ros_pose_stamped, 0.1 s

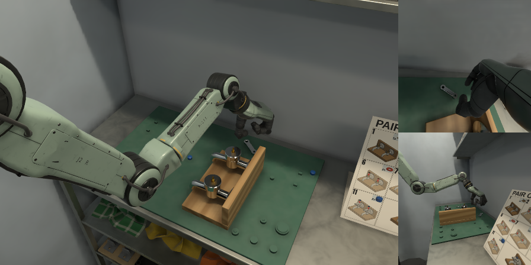R 734 -37 99, -2 1 -100, 89 -46 -2, 16, tips 22 32 129, 23 80 131, 8 53 89, -13 48 79. Base. Camera 7 -443 841, 56 49 -66, 64 -77 -3
pose: {position: {x: 0.7340, y: -0.0374, z: 0.0990}, orientation: {x: -0.853, y: -0.521, z: 0.006, w: 0.008}}
gripper: {position: 0.0159}
thumb: {thumb_x: 0.0217, thumb_y: 0.0315, thumb_z: 0.1290}
index: {index_x: 0.0229, index_y: 0.0801, index_z: 0.1308}
middle: {middle_x: 0.0079, middle_y: 0.0528, middle_z: 0.0893}
ring: {ring_x: -0.0134, ring_y: 0.0483, ring_z: 0.0794}
base: {forward: 0.0000, left: 0.0000, turn_left: 0.000}

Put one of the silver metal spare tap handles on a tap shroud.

pose: {position: {x: 0.7452, y: -0.0358, z: 0.0638}, orientation: {x: -0.862, y: -0.507, z: -0.001, w: 0.002}}
gripper: {position: 0.0108}
thumb: {thumb_x: 0.0223, thumb_y: 0.0357, thumb_z: 0.1290}
index: {index_x: 0.0239, index_y: 0.0760, index_z: 0.1307}
middle: {middle_x: 0.0079, middle_y: 0.0528, middle_z: 0.0892}
ring: {ring_x: -0.0134, ring_y: 0.0484, ring_z: 0.0790}
base: {forward: -0.0001, left: 0.0000, turn_left: 0.000}
